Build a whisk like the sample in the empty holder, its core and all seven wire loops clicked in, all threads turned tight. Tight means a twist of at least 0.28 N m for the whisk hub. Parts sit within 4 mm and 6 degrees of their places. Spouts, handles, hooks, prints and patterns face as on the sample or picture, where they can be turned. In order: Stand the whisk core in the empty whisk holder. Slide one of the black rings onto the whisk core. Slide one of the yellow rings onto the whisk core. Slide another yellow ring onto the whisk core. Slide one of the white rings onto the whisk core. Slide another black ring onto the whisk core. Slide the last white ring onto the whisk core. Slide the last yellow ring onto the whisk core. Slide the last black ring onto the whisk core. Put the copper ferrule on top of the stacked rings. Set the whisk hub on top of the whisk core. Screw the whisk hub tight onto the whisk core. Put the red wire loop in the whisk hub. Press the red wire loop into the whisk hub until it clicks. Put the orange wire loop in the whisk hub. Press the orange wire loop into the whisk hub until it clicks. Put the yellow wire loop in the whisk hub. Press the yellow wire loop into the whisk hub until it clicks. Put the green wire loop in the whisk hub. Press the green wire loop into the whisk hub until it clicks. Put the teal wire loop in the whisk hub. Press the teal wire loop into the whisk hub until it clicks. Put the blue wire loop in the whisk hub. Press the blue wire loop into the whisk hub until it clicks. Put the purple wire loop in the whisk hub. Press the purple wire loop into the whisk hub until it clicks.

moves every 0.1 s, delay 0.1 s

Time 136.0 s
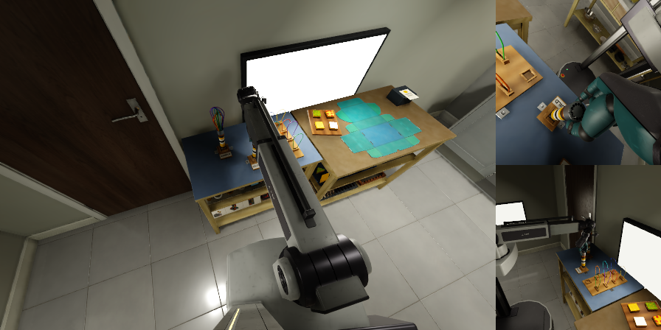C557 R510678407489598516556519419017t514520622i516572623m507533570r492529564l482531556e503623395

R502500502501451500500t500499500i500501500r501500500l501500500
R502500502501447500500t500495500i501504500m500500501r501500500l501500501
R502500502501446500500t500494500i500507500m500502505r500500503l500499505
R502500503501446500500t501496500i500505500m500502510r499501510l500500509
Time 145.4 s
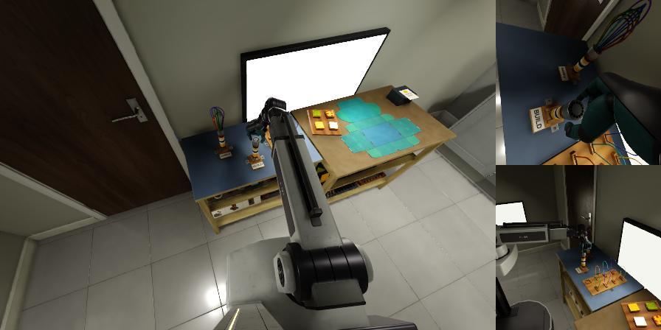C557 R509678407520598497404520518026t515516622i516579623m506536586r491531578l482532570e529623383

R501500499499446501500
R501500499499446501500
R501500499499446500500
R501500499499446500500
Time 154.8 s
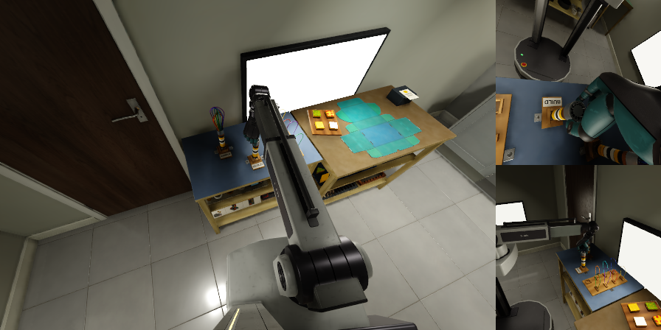C557 R510678407510598517455520413016t515523621i515572623m506536585r492531577l482532569e520623399

R500500502500554501500m500498496r500499496l502499496
R500500503500554501500i501488499m500498496r500499496l502500496
R500500503500554500500m500499496r500499496l501499496
R501500503500554500500i501487498m500499496r500499496l501499496
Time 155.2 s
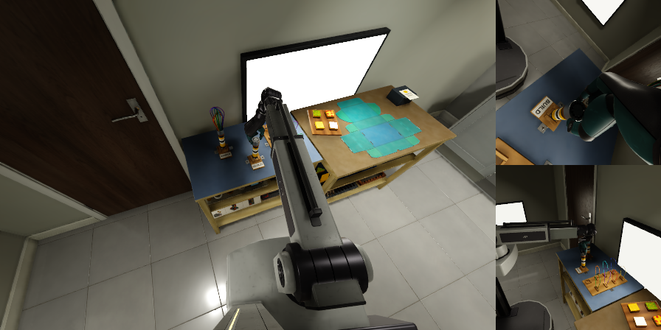C557 R509678407519598504406519474014t515524621i516572623m506533580r492530572l484531564e529623390

R502500503501554499500m500499496r500499496l500499496
R502500503501553499500i501488498m501499496r500499496
R502500503500553499500m501499496r500499496l500501498
R503500503500554499500m500499496r500500496
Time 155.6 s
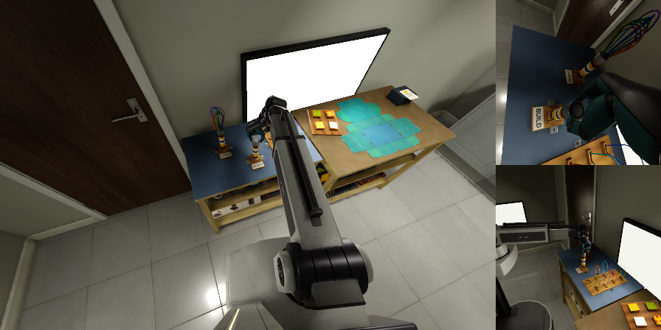C557 R509678407517598489416520551013t516523621i516572623m507532575r492528568l483530559e529623376

R504500502500554499500
R504500501500554499500m500500498r500500497l501501499
R503501501500554499500
R504501501500554499500m500501498r500500497
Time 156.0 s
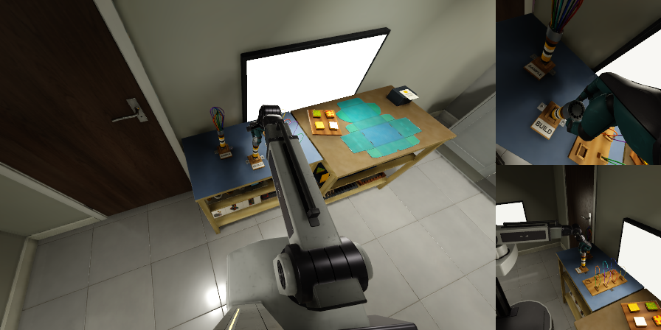C557 R510678407504598480481520596013t516523621i516572623m507531572r492528565l483531557e521623367

R504500500500554499500
R504501499499554499500
R504501499499554499500
R503500499499554499500
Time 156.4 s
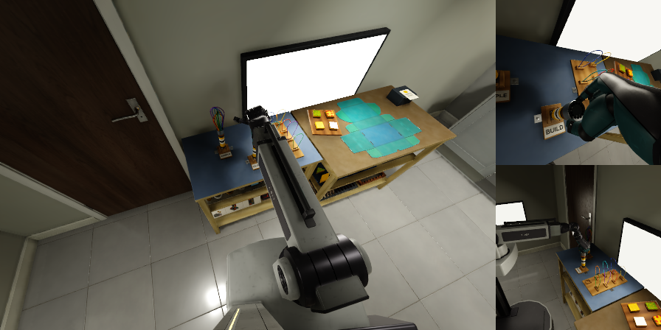C557 R510679407488598484557520580014t514522621i517571623m507532570r492528564l483531556e509623368

R503501498499555499500
R501501499499555499500t505514497
R500500499499555500500
R500501500499554500500t512513498i500492499
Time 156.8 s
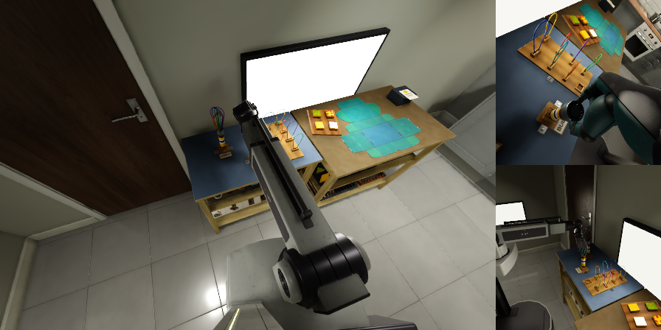C557 R510678407481598498597519513012t507523621i516569623m507532570r492528564l483531556e501623379

R499501501498552500500
R501500501500498500500t516513498i500493499
hold
R502501503
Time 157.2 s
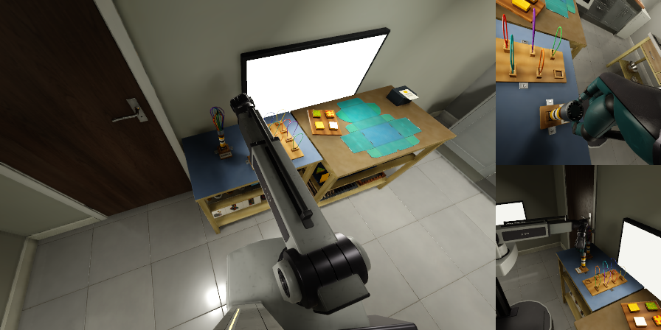C557 R514679403482598505597518485011t510524622i515568623m507532570r492528564l483531556e504625378

hold
Ri500493499
R501501501500500500500
hold
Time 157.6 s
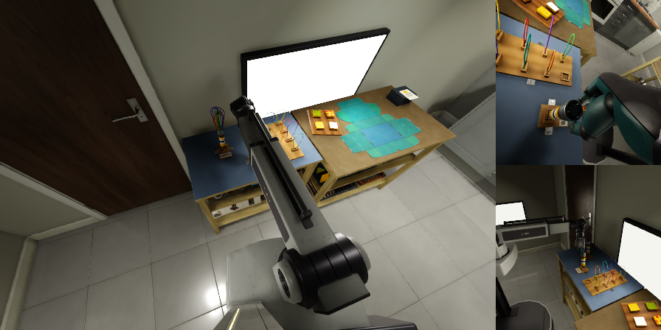C557 R514679403483598505597518486011t511524622i515568623m507532570r492528564l483531556e504625378

Rt511512497i500494499
hold
hold
R501500501500500500500
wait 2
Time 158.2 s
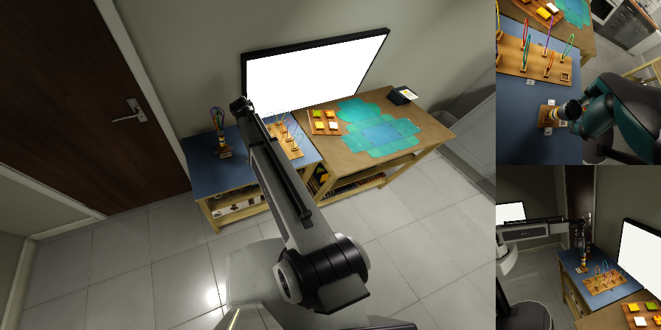C557 R514679402483598505597517486011t513523622i515567623m507532570r492528564l483531556e503625377

hold
R502501505499501501500t508511497i500496499
R503502507499499502500t504505499i500498500r500500499
R503501507499487502500t501500500i500500501r500500499
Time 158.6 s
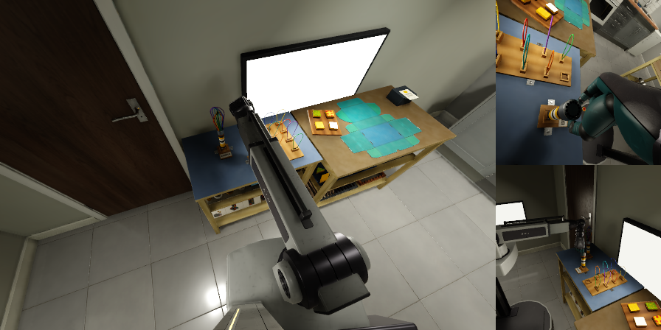C557 R514679403482598504597518486012t511523621i515568623m507532570r493528564l483531556e504625378

R502501507500473501500t502500500r499500500
R501501507500459501500t503501500i500500499r499500500
R500501506500448501500t503501500i500501500r500500499
R500501506501444501500t502501500i500502500r500500499
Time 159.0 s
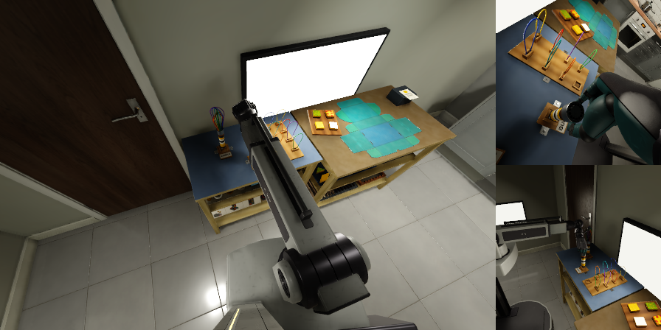C557 R511679407482598493589519541017t512519622i515570623m507532570r492528565l483531556e505623373

R500500505501444501500t501498500i500506500m500500503r500500502l500500502
R500500503501444501500t501497500i500508500r499501505l500499505
R500500502501443501500t502498500m500502510l499500507
R499500501503443501500m500501507r499502509l499501509
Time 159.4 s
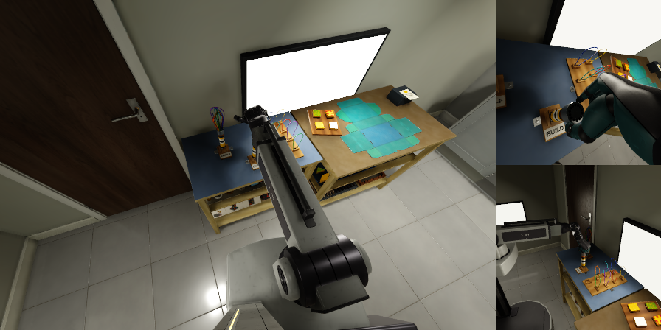C557 R510679408494598482527519594024t514516622i515577623m507533575r492529569l483531561e516623366

R499500500505443502500t501500500m500501508l500501507
R499499500506444502500t500501500m499501506r500502506l500501504
R499499500506444503500l500501502
R500500500505444504500m500501503l500501504
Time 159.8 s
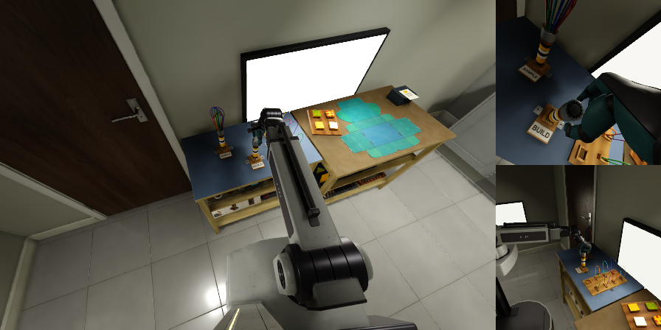C557 R510679408507599491437511577025t515516622i515578623m506534584r491531577l482532568e528624368

R500500500504445505500m500501502
R500499500503453506500m500501502l500500502
R501499500502465506500m500501502
R500500500501481504500m500502501
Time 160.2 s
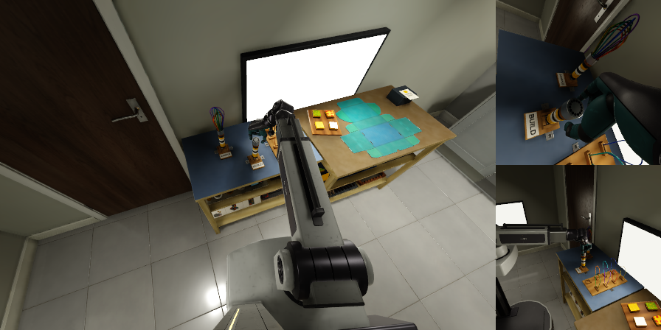C557 R510679408504600499405504530025t515516622i515578623m506535586r492532578l482532570e537626379

R500500501m500501501
R501499501499499501500
hold
R500500501
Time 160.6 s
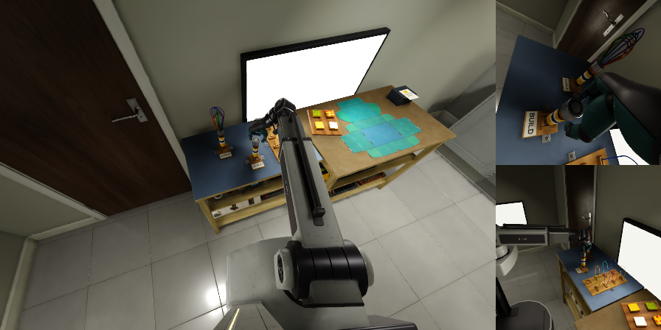C557 R510679408503600499403503524026t515516622i515578623m506536587r492532578l482532570e538626381

hold
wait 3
R500500498i500506500
R499500496500501500500t500504500i500502500
Rt500507500i500497500
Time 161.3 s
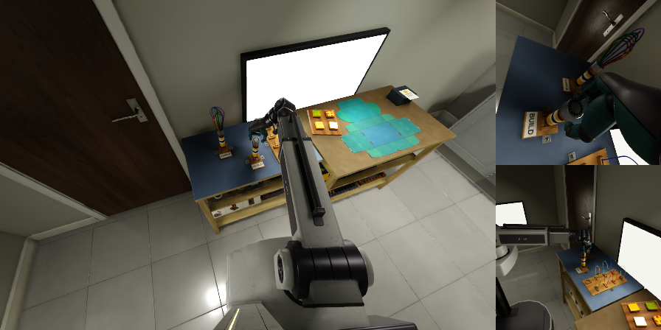C557 R510679407503600499403503524027t515517622i515581623m506536587r492532578l482532570e537626380

R500500500500501500500t500510500i500492500
R501500501500504500500t500503500i500493500
R501500500500508500500t500498500i500494500
R500500500500513500500i500493500
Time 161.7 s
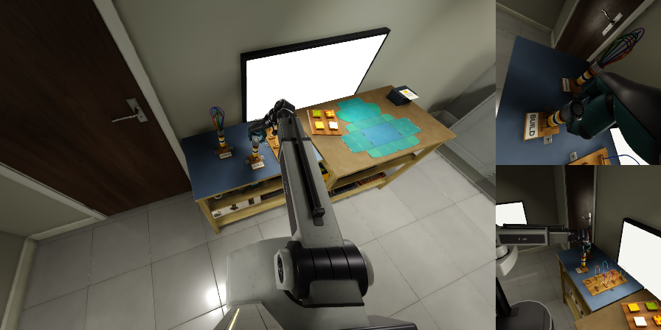C557 R509679407503600499404503529017t515523622i515574623m506536587r492532578l482532570e537626378

R500500500500517500500t501516495i502479496m500499498r500499498l501500499
R501500500500519500500t503532488i505465490m500498496r500499496l501499496
R501500500500519500500t506543478i509454479m500498496l502499496
R501500500500519500500i507454479m500498496r500499496l502499496
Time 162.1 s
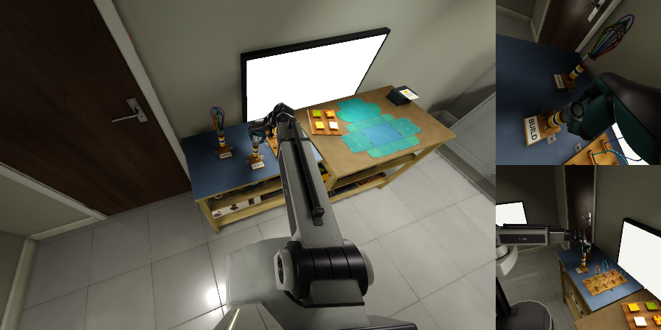C557 R509679407502600498415503553013t513524621i518570623m506535584r492531576l482532567e535626371

R501500500500519500500t509542478i506453478m500498496r500499496l501500496
R501500501500519500500t511540480i507456480m500498496r500499496l501499496
R502500501500519500500t512535484i505461485m500499496r500499496l501499496
R502500501500520499500t513529489i503468490m500499496r500499496l501500496
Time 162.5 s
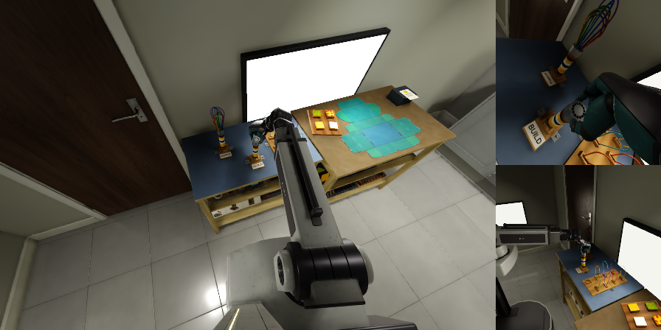C557 R509679407501600498433502574011t508525621i517569623m507532579r492530572l484530562e532626365

R502500502499519499500t514523492i502475493m500499496r500499496
R502500501500514500500t514518495i499480495m500499496r500499496l500500498
R502500501500509500500t513513497i497484497m500500496r500500496l500500498
R502500501500507499500t511512497i498486497r500500496
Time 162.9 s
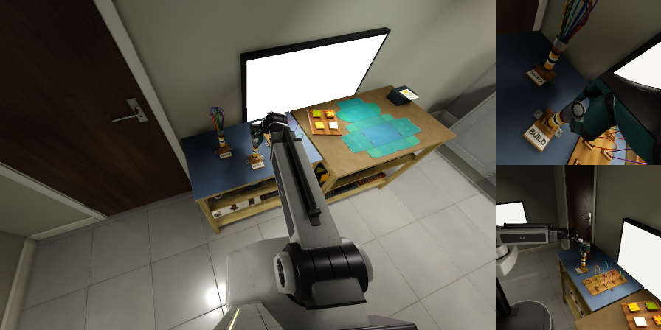C557 R509679407500600497453503588012t511524622i516570623m507531574r492528567l484530558e529626361

R501500501500498500500t511513496i500485497m500501498
Rt511514496m500501498r500500497
Rm500501498
hold
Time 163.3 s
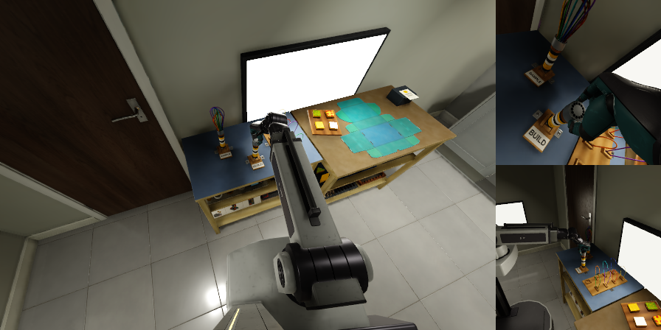C557 R509679407500600497451503587013t512523622i515570623m507533571r492528565l483531556e529626362

hold
R502500499500503500500t512524492i503477494m500500501r499501499l500500502
R502500499500505500500t513537484i506463487m500500502l500500503
R502500499500506500500t513542479i508456481m500500501l500500502
R501499499500506500500t514542479i508455481m500500499r500500498l501500501
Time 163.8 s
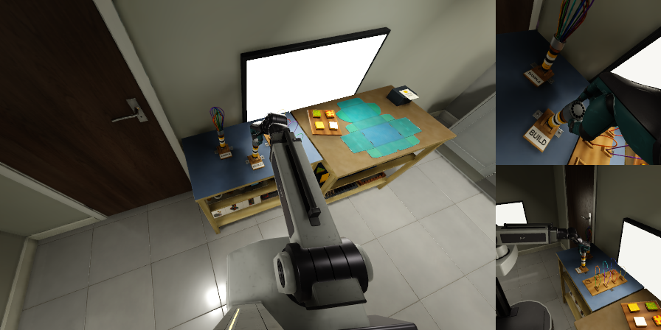C557 R509679407500600497455502589011t512525621i516570623m507533572r492529565l483531557e529626361

Rt514540480i507456482l501500500
Rt515537483i506460485
Rt515531487i505465489
Rt514526490i503471492m500500499r500500498
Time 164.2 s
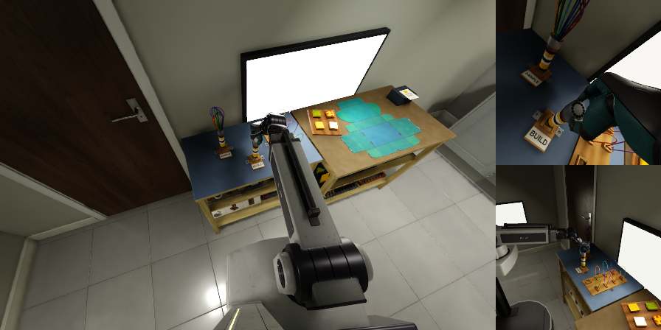C557 R509679407500600498457502590011t512525621i516571623m507533570r492529565l483530557e528626360

R502500500500502500500t513519494i501478495l500501500
R502500500500503500500t511515496i502482497
R501500500499504500500t509513497i501484498
R501500500499505500500t509512497i502485498
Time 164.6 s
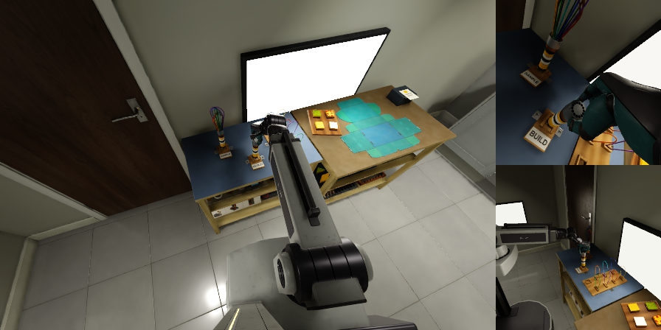C557 R509679407500600497458502591012t513525622i515571623m507533570r492529564l483531556e528626360

R501500500500505500500t509512497l501500501
Rt509512497i501487498
Rt509513496i500485497
Rt510515496i500483497
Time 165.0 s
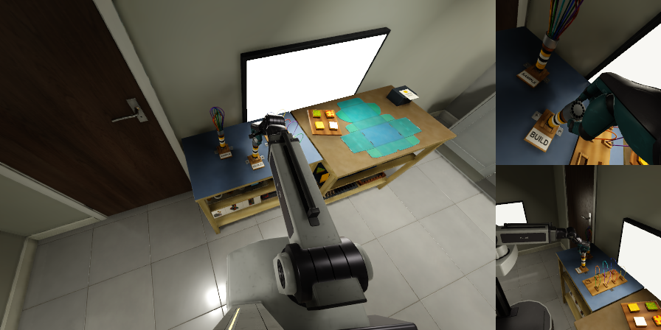C557 R509679407500600497462502593012t513524622i515571623m507533570r492529564l483531556e527626359

Rt510516495i501482496
Rt509519495i502480496
Rt508513497i501486498m500500501
Rt506499502i499504500m500500503r500500501l500500502
Rt503483503i499519499m500502511r500499505l501499504
Rt501470501i500526497r499501509l501499507
Rt499474499l499501508
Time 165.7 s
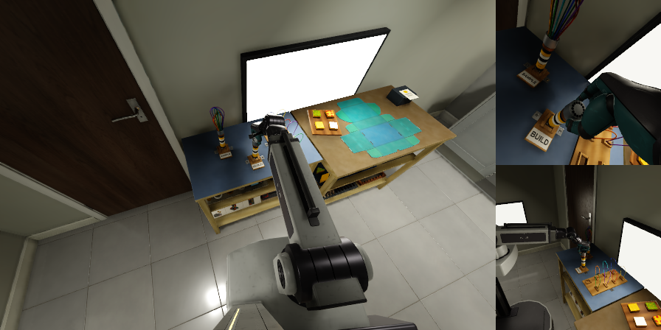C557 R509679407500600497463502593028t516515624i515583623m507533577r492528568l483531559e527626359

Ri501515496m499502508l499501506
Rt500491498r500501503
Rr500501503l500501502
R502499501t500498499i500498501r500501504l500501505
